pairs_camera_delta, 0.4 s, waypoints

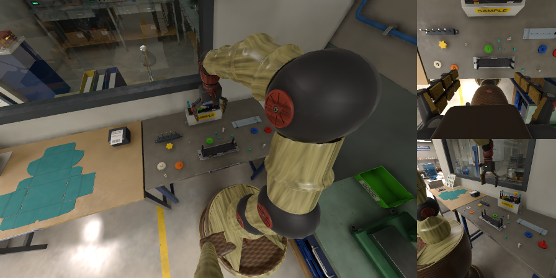R 8 -126 736, 0 54 84, 95 -26 17, 132. Base. Camera 891, 0 -54 -84

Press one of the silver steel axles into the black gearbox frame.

position x=-4 y=-2 z=+5 rotation rx=-0.3 ry=+0.1 rz=-0.1
